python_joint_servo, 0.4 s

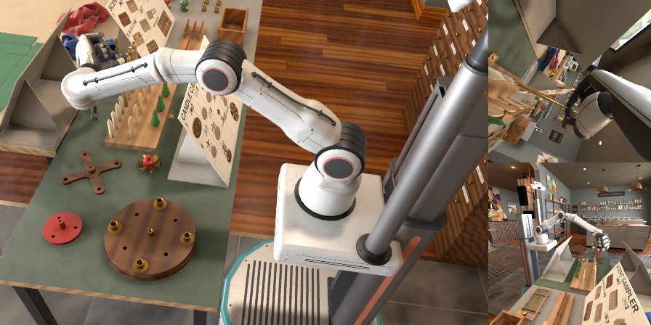R joints 8 55 64 -115 85 11, 739 -380 237, -48 -86 -19, 87 -49 0, 0, tips 25 55 155, 27 75 157, 9 61 92, -14 58 83, -30 58 75. Torso joints 522. Base. Camera 286 770 1059, 1 -68 -74, -99 -10 9
arm.servo_j([0.143, 0.968, 1.120, -2.012, 1.488, 0.186])
arm.gripper.move(0.000)
arm.move_thumb(0.025, 0.055, 0.155)
arm.move_index(0.027, 0.075, 0.157)
arm.move_middle(0.009, 0.061, 0.092)
arm.move_ring(-0.014, 0.058, 0.083)
arm.move_little(-0.030, 0.058, 0.075)
torso.move(0.522)
base.move(0.000, 0.000, 0.000)

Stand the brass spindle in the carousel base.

arm.servo_j([0.142, 0.919, 1.110, -1.992, 1.490, 0.122])
arm.move_thumb(0.025, 0.060, 0.153)
arm.move_index(0.027, 0.071, 0.155)
arm.move_middle(0.009, 0.063, 0.091)
arm.move_ring(-0.015, 0.059, 0.081)
arm.move_little(-0.030, 0.059, 0.074)
